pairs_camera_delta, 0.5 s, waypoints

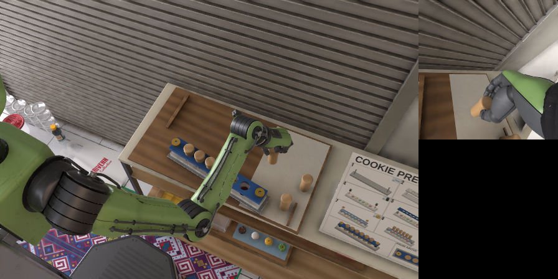R 208 33 1237, 6 54 84, 95 -30 12, 28, tips 15 24 124, 24 67 125, 6 67 125, -10 41 58. Base. Camera 1210, -4 -52 -85

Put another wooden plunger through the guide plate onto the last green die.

position x=-117 y=+8 z=-33 rotation rx=+0.3 ry=-4.7 rz=-6.1 grip=-15 thumb thumb_x=+1 thumb_y=+12 thumb_z=-2 index index_x=-1 index_y=-5 index_z=-1 middle middle_x=+0 middle_y=-5 middle_z=-2 ring ring_x=+0 ring_y=+1 ring_z=-2 | base forward=+0 left=+0 turn_left=+0.1
